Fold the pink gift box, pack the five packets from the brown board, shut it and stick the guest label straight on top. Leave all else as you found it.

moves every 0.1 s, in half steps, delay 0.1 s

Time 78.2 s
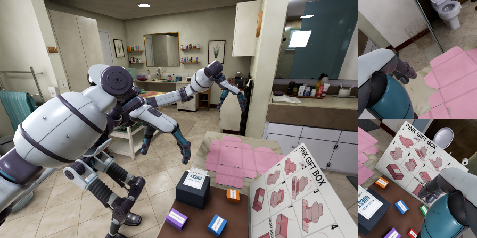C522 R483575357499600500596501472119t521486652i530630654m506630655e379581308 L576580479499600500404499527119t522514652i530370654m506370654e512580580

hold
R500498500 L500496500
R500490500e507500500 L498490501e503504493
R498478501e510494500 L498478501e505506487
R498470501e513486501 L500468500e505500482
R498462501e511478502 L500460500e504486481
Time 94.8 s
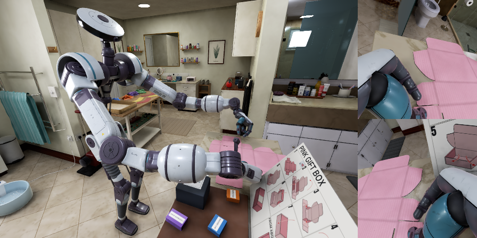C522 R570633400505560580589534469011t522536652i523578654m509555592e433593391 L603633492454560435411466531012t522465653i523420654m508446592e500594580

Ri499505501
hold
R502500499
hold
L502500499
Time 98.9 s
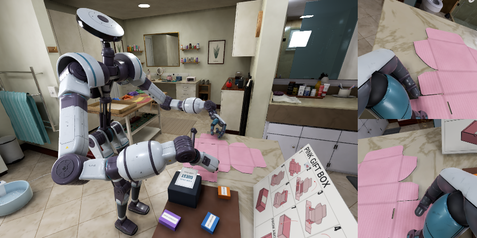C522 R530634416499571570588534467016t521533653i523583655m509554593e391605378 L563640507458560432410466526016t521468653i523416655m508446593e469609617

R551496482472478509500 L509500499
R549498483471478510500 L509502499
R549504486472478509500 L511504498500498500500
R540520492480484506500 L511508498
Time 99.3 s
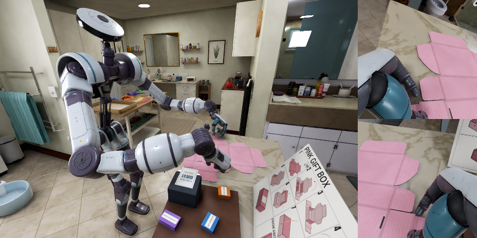C522 R540633411484582555590534474016t521533653i523583655m509554593e409597378 L565640506460560431409466523016t521468653i523417655m508446593e469609616

R523538499488490504500 L506510498
R507540503 L503510498
R498524504497500499500 L499506498500500500500
R492512510 L493504500
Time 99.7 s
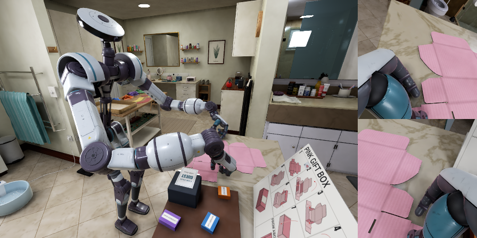C522 R544639411479586547591535478016t521533653i523583655m509554593e418595381 L567642506461560431409466523016t521468653i523417655m508446593e469610615

R488508518e489502495 L488506504i500499500
R488504521 L485504506
R485502520 L486504507
R483500529504506499500 L492504517501504502500
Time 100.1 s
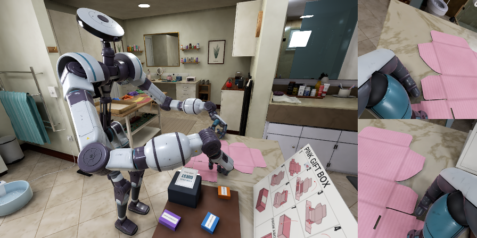C522 R541640414479586547591534477016t521533653i523583655m509554593e415596381 L564642507461560431409466523016t521468653i523417655m508446593e468610616

R478502539511512498500 L503504529501508502500
R475502549514516495500 L510504539500512500500i499499500
R473504553514518495500 L513504544500512500500
R473504555515518494500 L513502544501512502500
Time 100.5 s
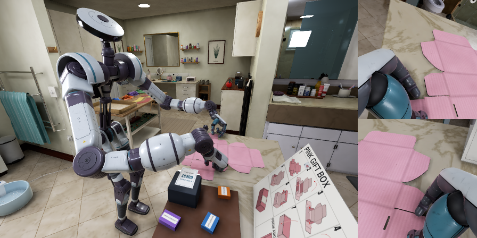C522 R537640422485583554590534472016t521533653i523583655m509554593e410600381 L565642512457560433410467528015t521468653i523418654m508446593e468609618

R473504555517518496500 L515502546501512502500i499497500
R471504554515516497500 L515502543500512500500
R475504551514516495500 L514502541500512500500
R479504544512514496500 L512502535501510502500i498497501
